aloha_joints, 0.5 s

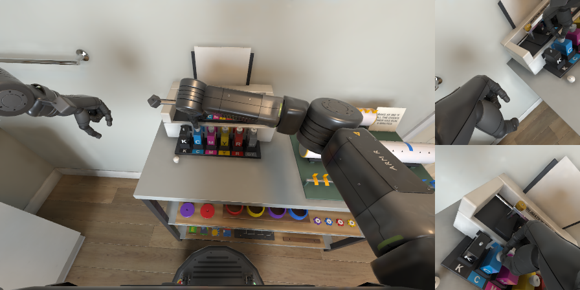R joints 81 5 -85 82 43 -84 78, 531 79 119, 1 0 -100, 100 1 1, 0, tips 15 39 123, 16 54 124, 6 44 69, -10 41 61, -22 40 56. L joints 44 75 -31 117 73 -71 20, 440 342 192, 1 -1 -100, -96 27 -1, 21, tips 15 -22 124, 15 -72 126, 7 -44 74, -10 -40 66, -21 -39 59. Torso joints 320. Base. Head 0 50. Camera 77 3 565, 63 0 -78, 0 -100 0
[0.776, 1.300, -0.541, 2.037, 1.277, -1.248, 0.356, 0.22, 0.015, -0.022, 0.124, 0.015, -0.072, 0.126, 0.007, -0.044, 0.074, -0.010, -0.040, 0.066, -0.021, -0.039, 0.059, 1.413, 0.080, -1.487, 1.439, 0.743, -1.465, 1.362, 0.00, 0.015, 0.039, 0.123, 0.016, 0.054, 0.124, 0.006, 0.044, 0.069, -0.010, 0.041, 0.061, -0.022, 0.040, 0.056, 0.320, 0.000, 0.000, 0.000, 0.001, 0.873]

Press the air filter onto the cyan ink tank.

[0.778, 1.299, -0.540, 2.034, 1.279, -1.250, 0.354, 0.21, 0.016, -0.022, 0.125, 0.015, -0.071, 0.126, 0.007, -0.044, 0.074, -0.010, -0.041, 0.065, -0.022, -0.039, 0.060, 1.409, 0.077, -1.486, 1.436, 0.731, -1.465, 1.360, 0.00, 0.016, 0.043, 0.122, 0.017, 0.050, 0.123, 0.006, 0.044, 0.068, -0.010, 0.041, 0.060, -0.021, 0.040, 0.054, 0.319, 0.000, 0.000, 0.000, 0.001, 0.872]
